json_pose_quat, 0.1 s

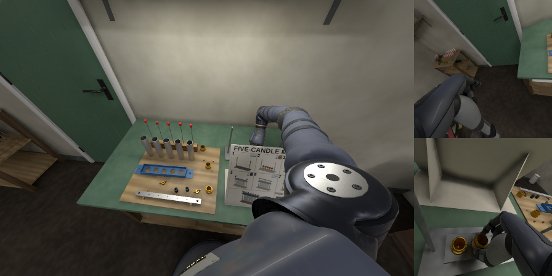R 349 -591 42, -24 -11 -97, -38 93 -1, 16, tips 16 25 124, 16 68 125, 6 45 63, -10 43 56, -22 41 51. L 390 469 463, 0 0 -100, -100 0 0, 72, tips 15 12 123, 16 -105 124, 6 -43 74, -10 -40 66, -22 -39 60. Base. Head -35 47. Camera 116 -46 690, 56 -39 -73, -57 -82 0
{"right": {"position": [0.349, -0.591, 0.042], "rotation": [0.128, 0.191, -0.973, 0.029], "gripper": 0.016, "thumb": [0.016, 0.025, 0.124], "index": [0.016, 0.068, 0.125], "middle": [0.006, 0.045, 0.063], "ring": [-0.010, 0.043, 0.056], "little": [-0.022, 0.041, 0.051]}, "left": {"position": [0.390, 0.469, 0.463], "rotation": [0.000, 0.707, -0.707, 0.000], "gripper": 0.072, "thumb": [0.015, 0.012, 0.123], "index": [0.016, -0.105, 0.124], "middle": [0.006, -0.043, 0.074], "ring": [-0.010, -0.040, 0.066], "little": [-0.022, -0.039, 0.060]}, "base": [0.000, 0.000, 0.000], "head": [-0.609, 0.820]}

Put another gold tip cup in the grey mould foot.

{"right": {"position": [0.349, -0.591, 0.039], "gripper": 0.001, "thumb": [0.017, 0.042, 0.120], "index": [0.017, 0.052, 0.121], "middle": [0.006, 0.044, 0.064], "ring": [-0.011, 0.042, 0.056]}, "left": {"position": [0.390, 0.470, 0.463], "index": [0.016, -0.106, 0.124]}}
